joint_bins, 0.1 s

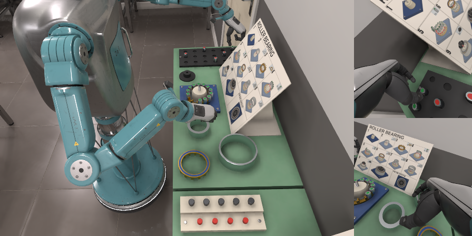R joints 6 42 -5 130 46 -72 41, 419 -225 976, 0 42 -91, 100 0 0, 42, tips 15 7 124, 15 86 125, 7 44 74. L joints 62 40 -56 62 70 -52 -12, 628 312 926, -1 -1 -100, -91 41 1, 19, tips 15 -23 124, 16 -71 125, 6 -43 74. Torso joints 364. Base. Camera 357 -808 1637, -3 67 -75, 100 0 -4

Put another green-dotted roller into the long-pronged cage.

128 128 128 128 128 128 128 112 128 128 128 128 128 128 128 128 128 128 127 128 125 129 129 126 51 128 128 128 128 128 128 128 128 128 128 128 128 128
